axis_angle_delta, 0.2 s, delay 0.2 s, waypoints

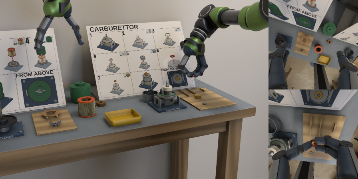R 568 -236 79, 0 7 -100, -5 -100 -7, 5, tips 0 -12 129, 12 11 130, -12 11 130. L 716 220 239, 4 0 -100, 0 -100 0, 126, tips 0 75 145, 12 -74 147, -12 -74 147. Base. Camera -308 627 423, 79 -54 -31, -57 -82 -1

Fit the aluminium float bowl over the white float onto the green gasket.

right position: 1.2 -7.2 -4.5; rotation: 0.00 0.01 -1.00 5.5; gripper: 0.2; thumb: 0.0 0.2 -0.1; index: 0.0 -0.2 -0.1; middle: 0.0 -0.1 0.0
left position: 0.0 0.1 0.0
base: 0.0 0.0 0.0
